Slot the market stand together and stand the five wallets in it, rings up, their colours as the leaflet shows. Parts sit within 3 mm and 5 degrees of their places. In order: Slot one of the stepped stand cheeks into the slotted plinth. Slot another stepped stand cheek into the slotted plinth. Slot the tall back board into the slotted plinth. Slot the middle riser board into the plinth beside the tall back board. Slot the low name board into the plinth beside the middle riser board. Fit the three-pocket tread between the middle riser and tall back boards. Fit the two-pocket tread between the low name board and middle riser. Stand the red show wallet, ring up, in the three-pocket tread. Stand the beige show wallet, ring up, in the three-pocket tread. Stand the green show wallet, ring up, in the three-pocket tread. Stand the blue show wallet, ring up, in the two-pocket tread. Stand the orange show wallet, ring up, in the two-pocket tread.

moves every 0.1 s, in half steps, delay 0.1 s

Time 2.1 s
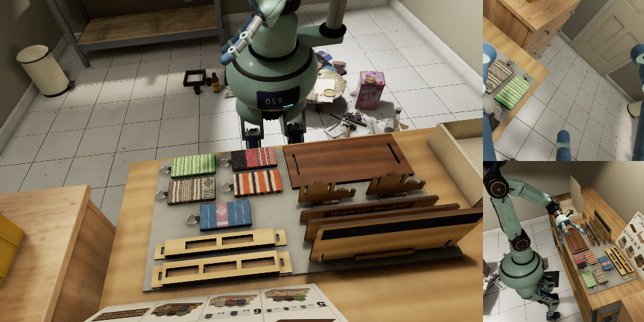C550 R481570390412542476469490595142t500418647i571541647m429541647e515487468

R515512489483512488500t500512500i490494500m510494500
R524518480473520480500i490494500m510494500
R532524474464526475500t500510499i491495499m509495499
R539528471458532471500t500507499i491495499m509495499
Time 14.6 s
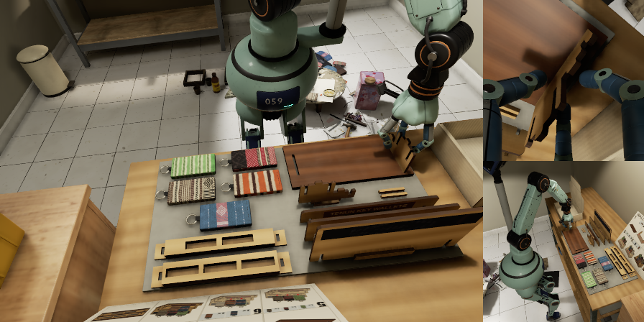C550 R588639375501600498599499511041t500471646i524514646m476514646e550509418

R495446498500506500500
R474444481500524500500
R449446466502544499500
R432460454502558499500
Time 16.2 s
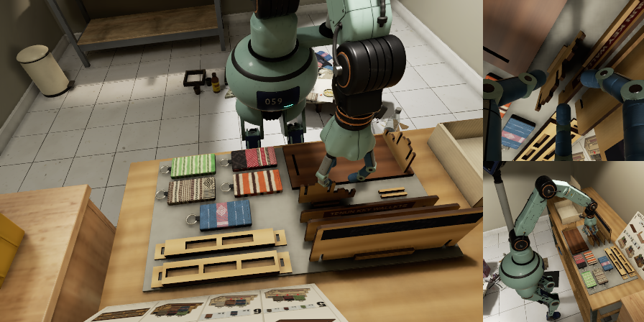C550 R539625341500600500512500401042t500471646i525515646m475515646e527509409

hold
R500500500
hold
R500502500t500504500i496498500m504498500
R502514499
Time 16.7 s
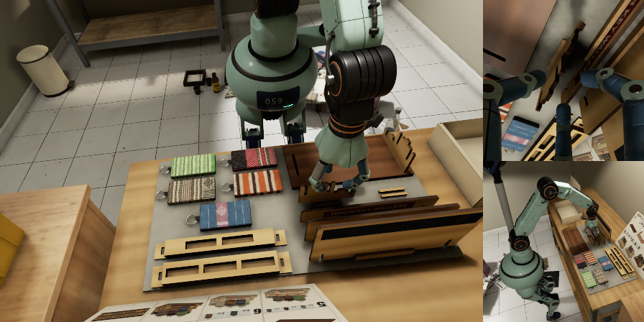C550 R537627340500600500507500400042t500471646i525515646m475515646e526510408

R502528499i496498500m504498500
R501540502501498502500t500504500i496498500m504497500
R499548503i496497500m504497500
R501548502500500500500t500504500m504497500
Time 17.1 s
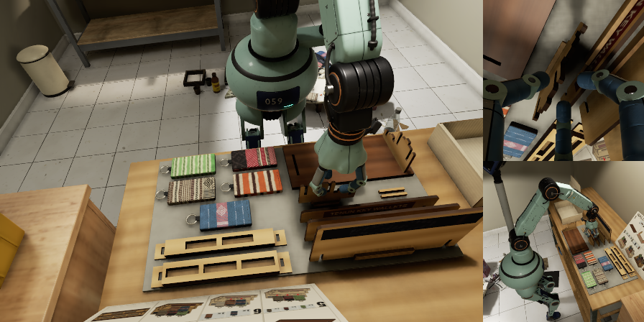C550 R537633340500600500508500400033t500475646i521513646m479512647e527513405

R501546502t500504500i496497500m504498500
R500536500i496498500m504498500
R498524501t500504500i496498500m504498500
R498510501t500504500i496498500m504498500
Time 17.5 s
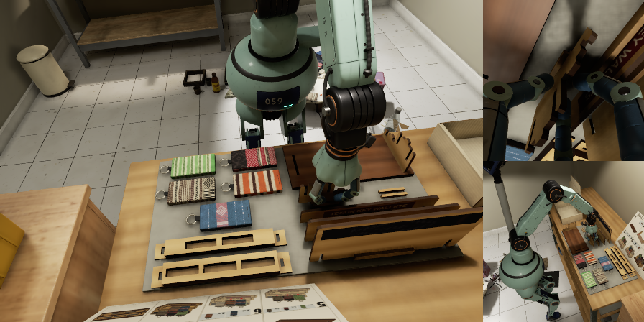C550 R537642340500600500508500400022t500480646i517510646m484509647e528517401

Ri496498500m504497500
Rt500504500i496498500m505497500
Rt500504501i496497500m505497500
Rt500504501i496497500m505497500
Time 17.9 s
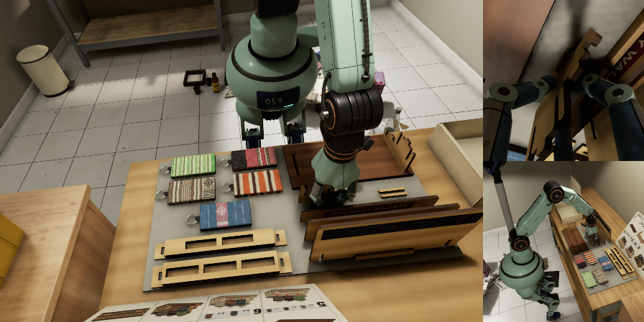C550 R537644340500600500508500400013t500484646i512507647m488506647e528518400

Rt500499500i496497500m501500500
Ri495497499
Ri495497499
Rt500505498i496497497m505497497
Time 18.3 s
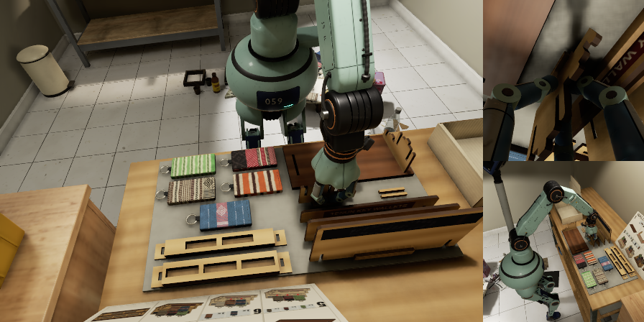C550 R537644340500600500508500400008t500484647i508505647m491506647e528518400

Rt500516492i485491489m518489488
Rt500525486i475485479m528483478
Rt500527483i471483473m530482473
hold
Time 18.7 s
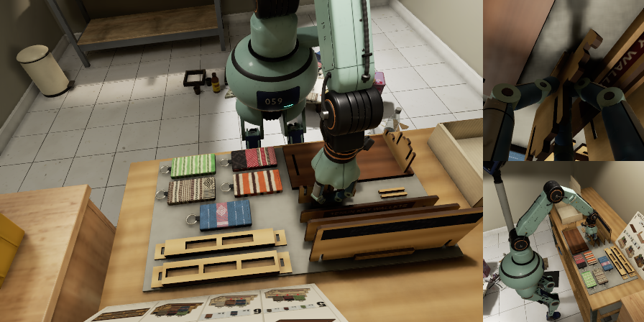C550 R537644341500600500508500400001t500487646i505503645m495503645e528518400

R500498500t500525484
R500484500500498500500
R499470503499492498500
R491464518498472496500
R481466535498450496500
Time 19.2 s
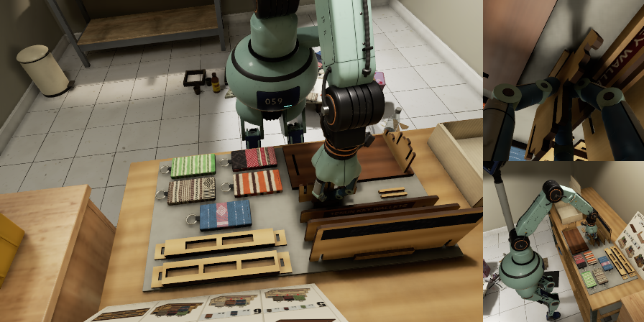C550 R537640341500600500511500401000t500488646i505503645m495504645e527516402

R480474542498438496500
R478484543497432495500
R479492541497430495500
R478496539496430495500
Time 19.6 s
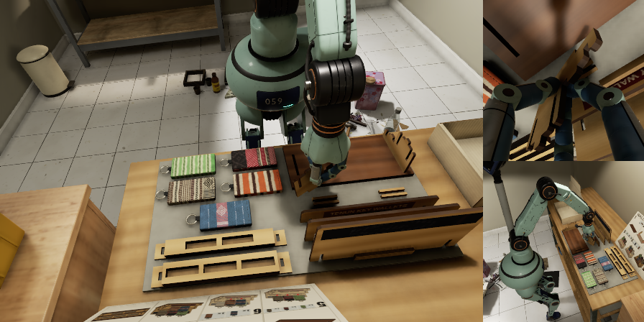C550 R533635349504600499552497415000t500488646i505503645m495504645e524509410

R480500538494432496500
R480502538494432496500
R481502540494434496500
R481506540494436496500
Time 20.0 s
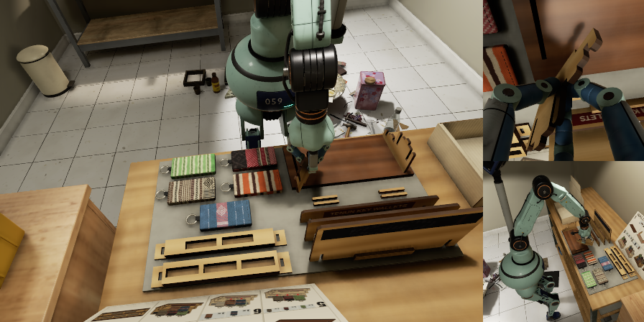C550 R528634358509600498588491453000t500488646i505503645m495504645e521504415

R480512538494442496500
R481516535494450496500
R488518526495462498500
R492520515497474499500
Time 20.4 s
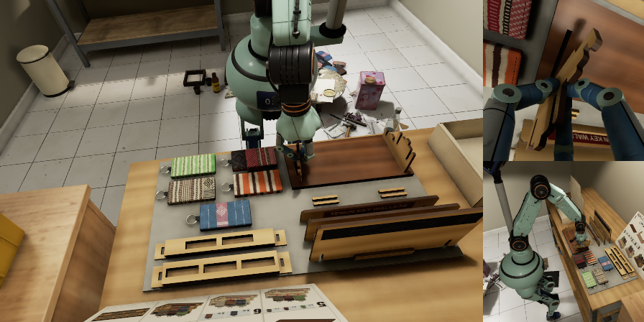C550 R524637366513599497599487495000t500488646i505503645m495504645e518503418

R496514506498486501500
hold
hold
hold
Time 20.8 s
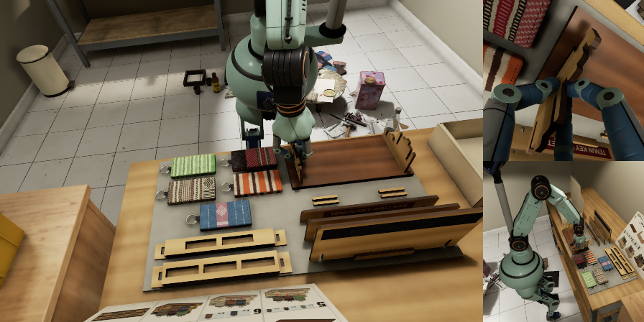C550 R523639368513599497599487508000t500488646i505503645m495504645e517503417

R502498504491504495500
R502494508485506492500
R499494507489504494500
hold
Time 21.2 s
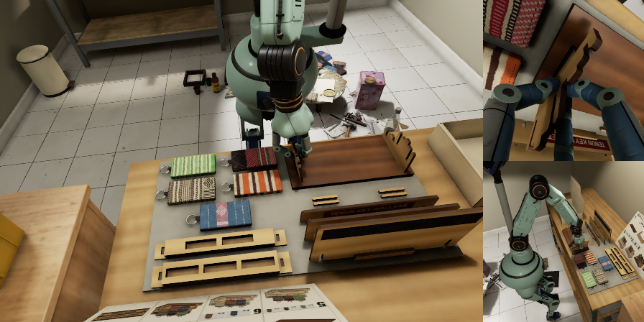C550 R523638369517598490599484506000t500488646i505503645m495504645e517502419

R500500500
hold
hold
R501504502495500498500
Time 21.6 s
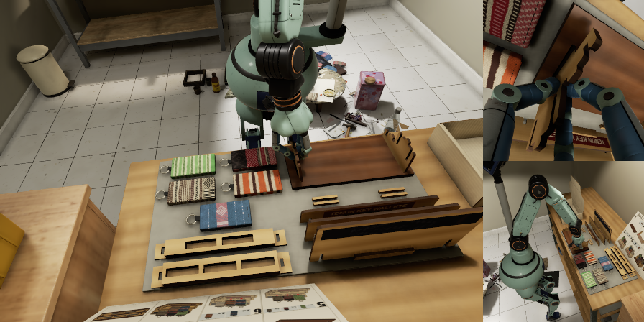C550 R523638369517598489598484506000t500488646i505503645m495504645e516501420

R499508503491500500500
R499510503
R498508501
hold
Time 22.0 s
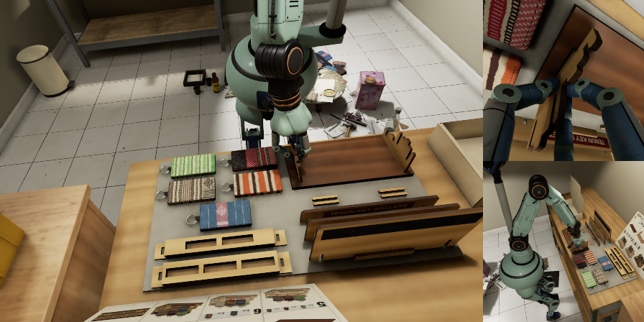C550 R523640370517597485598484507000t500488646i505503645m495504645e516501420

R496504500
R494504501
R496504500
R498506501500500504500
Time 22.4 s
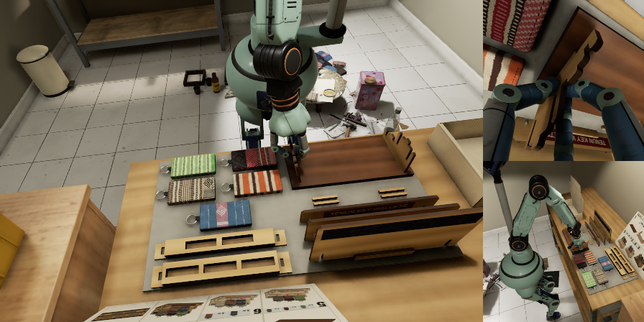C550 R522640370517597485598484507000t500488646i505504645m495504645e516501419

R503504501498500510500
R505502502499500512500
R505504502501500511500
R503504503501500511500
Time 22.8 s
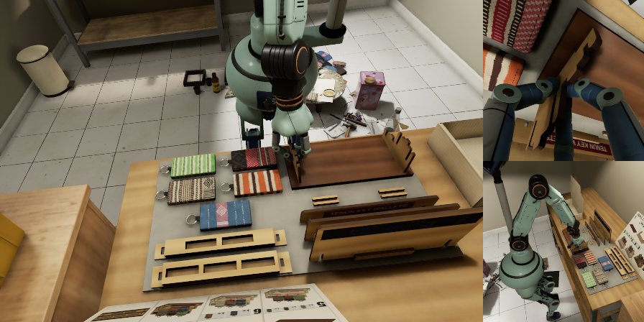C550 R523641370511598484599490507000t500488646i505504645m495504645e517501419

R503504503500500509500
R503504501499500507500
R504504500499500507500
R504506500501500506500
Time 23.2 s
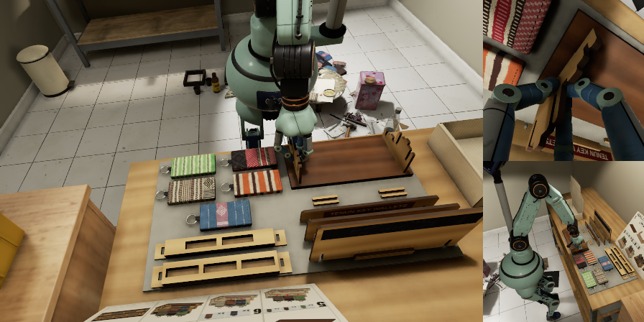C550 R523642370505599484600496507000t500488646i505504645m495504645e519502419

R504506498500500504500t500525484
R502506499499500503500
R500506500
R500506500
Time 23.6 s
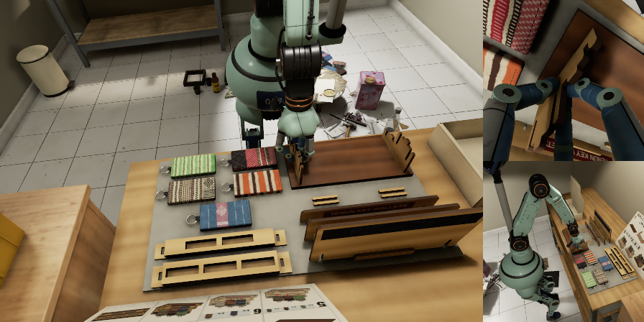C550 R524642370502599483600499507000t500488646i505503645m495504645e521502418

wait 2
Rt500513493i484490489m516490489
R502506499t500501500i499500500m501500500
Rt500498500i502501500m498501500
R503504501t500496500i503502500m497502500
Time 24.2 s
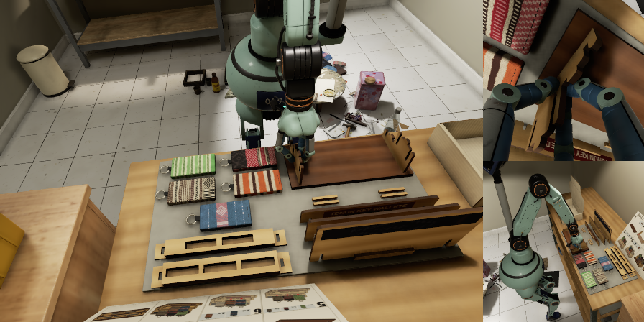C550 R524643370502599483600499507003t500486646i506504646m494504646e521502418

Rt500490500i511506500m489506500
R502500499t500488500i512506501m489506501
Rt500493500m490505501
R500500500t500499500i506503501
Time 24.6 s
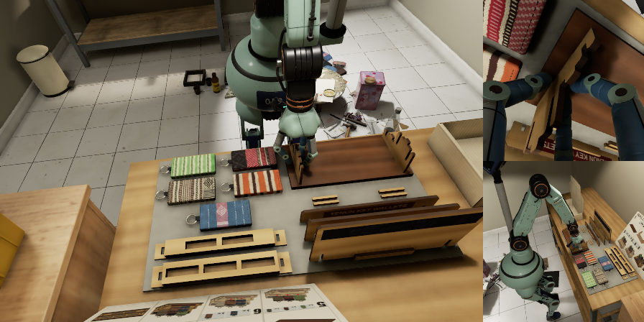C550 R525643370502599484600499507025t500475646i516510646m484510646e521502418

Rt500503500
hold
Rm499500500
hold
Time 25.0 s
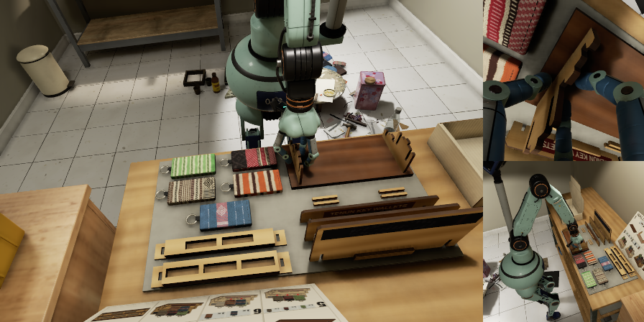C550 R524643370502599484600499507029t500477646i519512647m481511647e521502418

hold
hold
hold
hold
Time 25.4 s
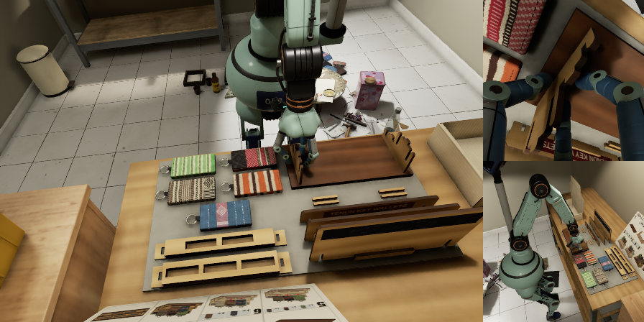C550 R524643370502599484600499507029t500477646i520512647m480511647e521502418

hold
R500484500t500494500i506503500m495503500
R500468500
R500458500
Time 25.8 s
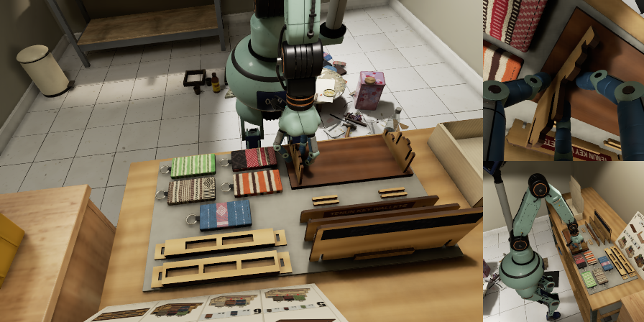C550 R524641370502599484600499507035t500475646i522513647m478512647e521502419

R500454500i502501500
R501448497500502500500
R507448490499506498500
R520448467494520496500
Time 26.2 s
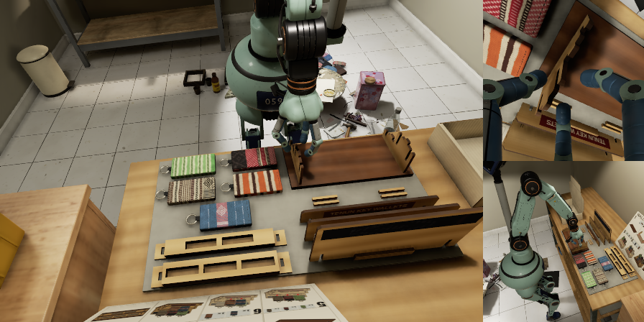C550 R525630369502599483600499506041t500472646i525515647m475514647e520497428

R534452440490536492500
R544456424486550484500
R549462416484560479500
R548466414486566475500
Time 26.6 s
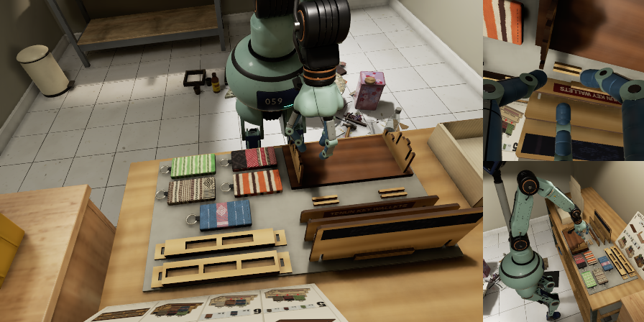C550 R533620356504596474596490476041t500472646i525515647m475514647e522495432

R548470418493566475500
R548472418499566474500
R546476419506566475500
R546476415515566480500
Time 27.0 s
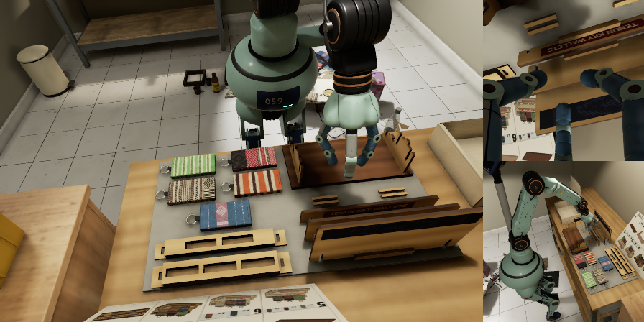C550 R543613337506595469569473433041t500472646i525515647m475514647e525498425

R546478415524564485500
R547482416529558491500
R544486420529550495500
R537492432526538499500
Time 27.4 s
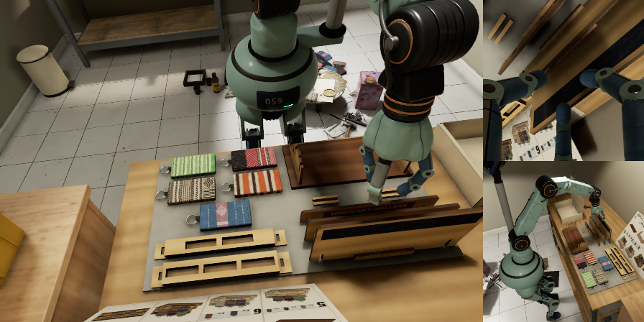C550 R554609319503599485529485405041t500472646i525515647m475514647e531510409

R530498446521528501500
R520506462514518502500
R513512476508510503500
R506508489503504501500
